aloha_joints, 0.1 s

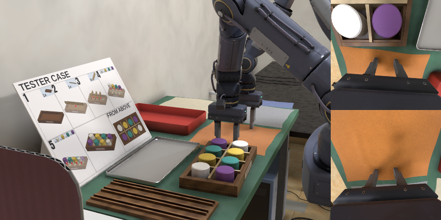R joints -15 41 -21 110 -13 31 98, 437 -206 13, 0 0 -100, 100 4 0, 45. L joints -17 56 16 98 -45 47 -22, 427 -18 13, -1 0 -100, 100 6 -1, 45. Torso joints 494. Base. Camera -7 1102 472, 48 -83 -28, -87 -50 -2
[-0.297, 0.980, 0.284, 1.710, -0.781, 0.821, -0.391, 0.41, -0.269, 0.721, -0.366, 1.915, -0.222, 0.546, 1.708, 0.41, 0.494, 0.000, 0.000, 0.000]

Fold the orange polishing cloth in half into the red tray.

[-0.296, 0.983, 0.283, 1.709, -0.782, 0.819, -0.392, 0.37, -0.267, 0.721, -0.366, 1.917, -0.222, 0.544, 1.707, 0.37, 0.494, 0.000, 0.000, 0.000]
